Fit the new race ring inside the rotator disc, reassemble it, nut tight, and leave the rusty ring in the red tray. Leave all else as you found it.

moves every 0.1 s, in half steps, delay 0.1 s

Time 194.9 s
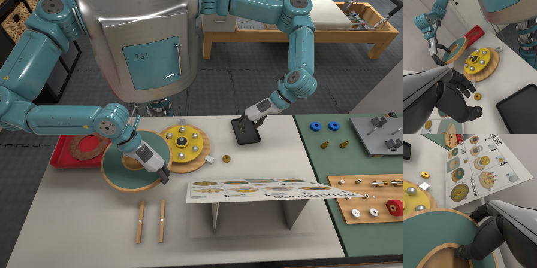C556 R470656318492599506579510439064t514510625i523589626m505589625e383606336 L551651359500600500595500530033t515477624i524429625m506429626e583587431

R591494570e598512494
R593496569e602508501
R593494569e603506508
R583500562t508559476e592506514
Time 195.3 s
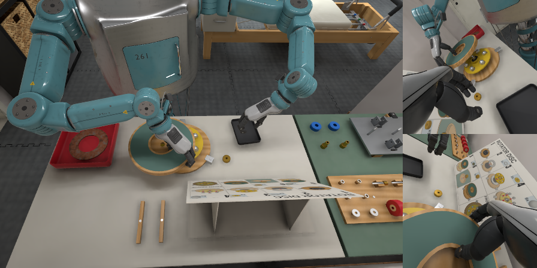C556 R491655334492599507579510439064t514510625i523589626m505589625e403609334 L551651359500600500595500530033t515477624i524429625m506429626e583587431

R556518543e562512515
R531526523e534514512
R511516509e513508504
Re503502500
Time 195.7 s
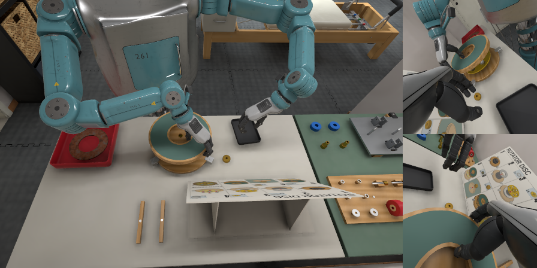C556 R504658344492599506579510439064t515510625i523589626m505589625e417611337 L552651359500600500595500530033t515477624i524429625m506429626e583587431

hold
hold
R499502504
R499510507
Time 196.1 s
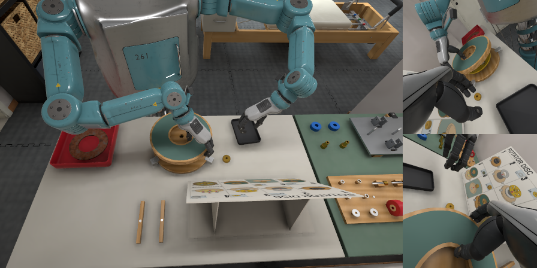C556 R505659344492599506579510439064t515510625i523589626m505589625e417612337 L551651359500600500595500530033t515477624i524429625m506429626e583587431

R499516507
R500520503
R500518500
R500516500t508559475m499475495
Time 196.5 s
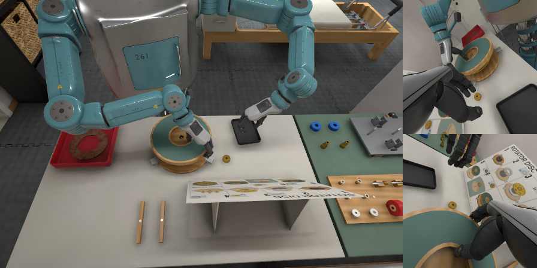C556 R504663345492599506579510439064t515510625i523589626m505589625e417614338 L552651359500600500595500530033t515477624i524429625m506429626e583587431

R500514500
R500512500
hold
R500500503
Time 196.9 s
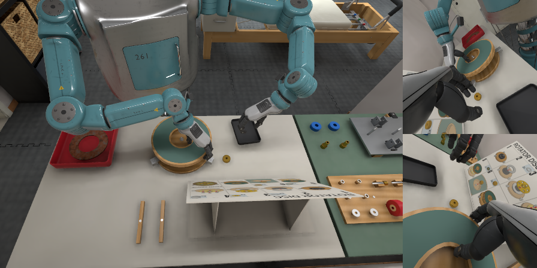C556 R504666345492599506579510439064t516510625i522589626m505589625e417616339 L552651359500600500595500530033t515477624i524429625m506429626e583587431

hold
hold
hold
R499502501500500500500t503533494i498477498m499487499 Lt500504500i500497500m500497500
Rt501500500i500499500m500499500
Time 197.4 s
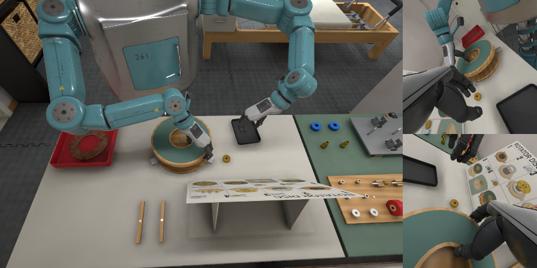C556 R504666345492599507579510440064t516510625i522589626m505589625e417616339 L552651359500600500595500530033t515477624i524429625m506429626e583587431

Rt500499500i500501500m500501500
Rt500499500i501501500m500501500
Rt500499500i500501500m500502500
Rt501499499i500502500m500502500 L500500500
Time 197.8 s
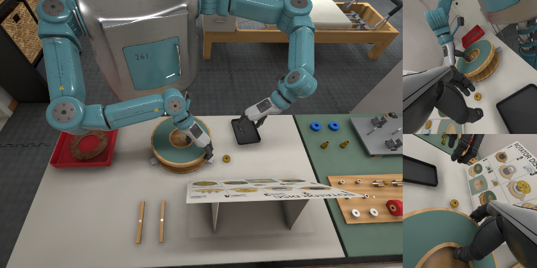C556 R504667345492599507579510440070t515507625i522592625m505592625e417616339 L552651359500600500595500530040t515481624i524426626m506426626e583587431

Rt501493499i500509500m500508500
Rt500487499i499512499m500513500
Ri499512498
Rt499494500i499505499m500505500
Ri500500501m499499500
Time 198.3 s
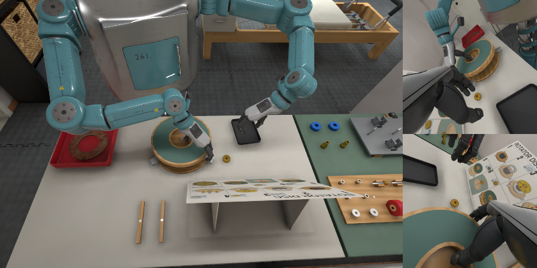C556 R504667345492599507579511440088t516498624i522602625m505602625e417616339 L552651359500600500595500530040t515481624i524426626m506426626e583587431

Rt500501501i500496501m499497500
R500488500i500495501m500496500 L494502494500490500500
R500470500i500496500m500495500 L485504487499470501500e503492509
R490448496t500501500i500499499 L478508483499456501500
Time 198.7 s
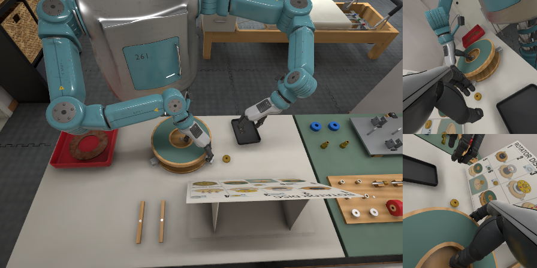C556 R504667345492599507579511440092t515495624i521601626m504602625e417616339 L551651359500600500595500531040t515481624i524426626m506426626e584587431

R473434487i500500499m500497500e475462480 L475508480500452500500
R446440477499498499500i500502498e446464477 L473508479500452500500
R418464465497498497500i500503498e414476481 L475506477500450500500
R401482459497496497500i500504498 L473508479500450500500
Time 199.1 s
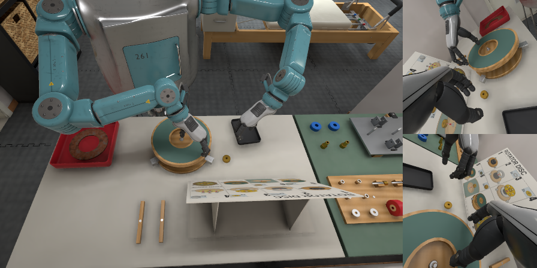C556 R499654343492600506579510440084t515496624i521594628m504598625e412609335 L546653354500600500579500562040t515481624i524426626m506426626e584585433

R397488458499496499500i500504498 L472508480499452501500
R397490458499496499500i500504498 L472508480499452501500
R397494458497498497500i500504498 L475508480499450501500
R396496457499498496500i500504498 L473510479500450500500e488488467
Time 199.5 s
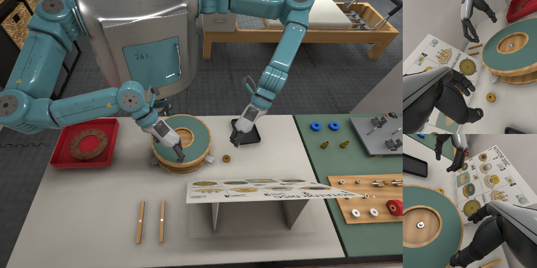C556 R478651334495600504581507442084t515497624i521593628m504598625e388607335 L541655350500600500553499585040t515481624i524426626m506426626e583581430

R396498457500496497500i500504498e387472536 L473512479501450501500
R396500457499496499500i501504498e394466543 L476520479500452500500
R397500458497496497500i501504498 L479534479499454501500
R397500458i501504498 L483548486499466501500
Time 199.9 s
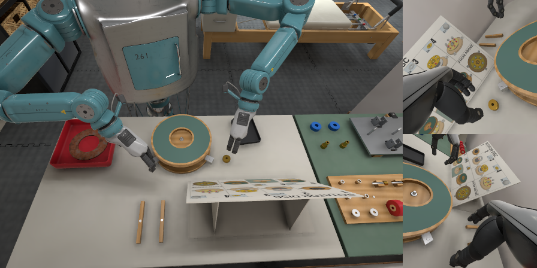C556 R456650325497600502583503444084t515497624i521593628m504598625e364601342 L536657345500600501520499598040t515481624i524426626m506426626e580581423

R396500457499498499500i500504498 L490552493499482501500
R404500459497498497500i500504498 L497554497499492499500
R421500468497498497500i500504498 L500550500
R446500477499498499500i500504498 L500536500
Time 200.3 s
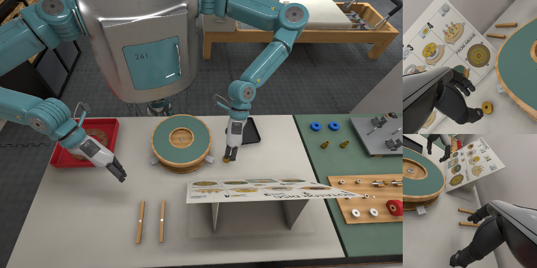C556 R435650316499600500584501445084t515497624i521593628m504598625e347595354 L533668343500600500504500600040t515481624i524426626m506426626e578590419

R475500488i500504498 L500518500
Ri500505498
Ri500505498
Ri500505498
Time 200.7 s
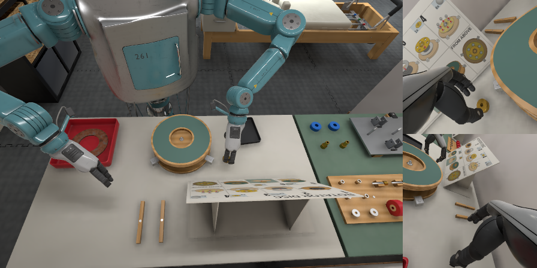C556 R428650313500600500584500446084t515497624i521593628m504598625e343593358 L533673343500600500503500600040t515481624i524426626m506426626e578594418

Ri500504498 L501502499
Ri500504498 L503516500
Ri501504498 L501530501
Ri501504498 L501536501
Ri501504498 L500534500e494516494
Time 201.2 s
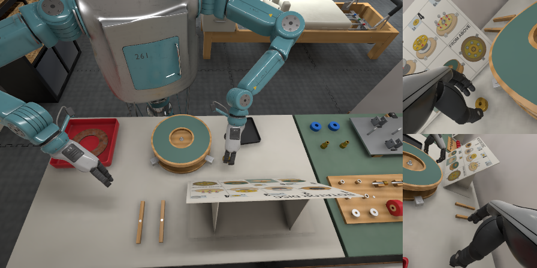C556 R428650313500600500584500446084t515497624i521593628m504598625e343593358 L534676343500600500503500600040t515481624i524426626m506426626e577595418

Ri500504498 L500530500
Ri500504498 L500524500
Ri500505498
Ri500505498 L500504500
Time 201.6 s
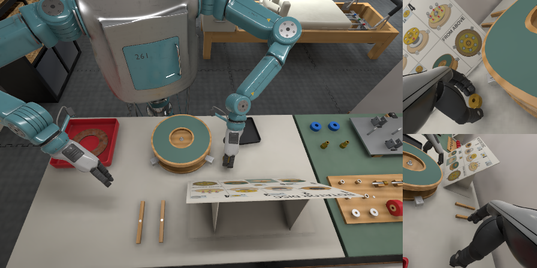C556 R428650313500600500584500446084t515497624i521593628m504598625e343593358 L534682343500600500503500600040t515481624i524426626m506426626e576599417

Ri500505498
Ri500504498
Ri500504498
Ri500504498 Lt500494501i500506500m500506500
Ri500504498 Lt500489501i500512500m500512500
Ri500504498 Lt500497500i499502500m500502500
Ri501504498 Lt501490498i499505499m500504498
